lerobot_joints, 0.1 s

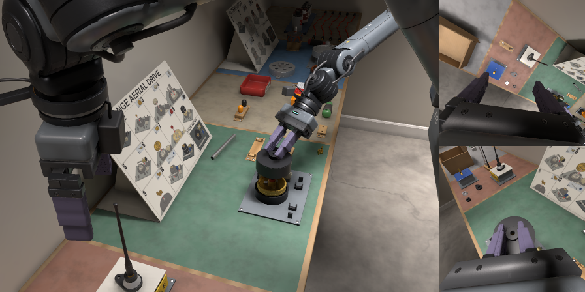R joints 86 78 -115 133 -17 -5 -111, 408 -165 151, 40 68 -61, 86 -51 0, 26. L joints 144 -9 128 85 71 49 43, 525 392 436, 11 -5 -99, 33 -94 8, 94. Torso joints 538. Base. Camera 259 680 750, 28 -78 -57, -95 -33 -1
{"right_j1.pos": 86.0, "right_j2.pos": 78.4, "right_j3.pos": -114.6, "right_j4.pos": 132.9, "right_j5.pos": -16.9, "right_j6.pos": -5.4, "right_j7.pos": -110.8, "right_grip.pos": 28, "left_j1.pos": 144.4, "left_j2.pos": -8.8, "left_j3.pos": 127.8, "left_j4.pos": 84.9, "left_j5.pos": 71.2, "left_j6.pos": 48.8, "left_j7.pos": 42.9, "left_grip.pos": 100, "t1.pos": 537.7, "forward.pos": 0.0, "left.pos": 0.0, "turn_left.pos": 0.0}

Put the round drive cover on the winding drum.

{"right_j1.pos": 85.1, "right_j2.pos": 78.0, "right_j3.pos": -114.9, "right_j4.pos": 132.3, "right_j5.pos": -15.9, "right_j6.pos": -5.5, "right_j7.pos": -111.6, "right_grip.pos": 22, "left_j1.pos": 144.5, "left_j2.pos": -8.8, "left_j3.pos": 127.8, "left_j4.pos": 84.9, "left_j5.pos": 71.2, "left_j6.pos": 48.8, "left_j7.pos": 42.9, "left_grip.pos": 100, "t1.pos": 537.7, "forward.pos": 0.0, "left.pos": 0.0, "turn_left.pos": 0.0}
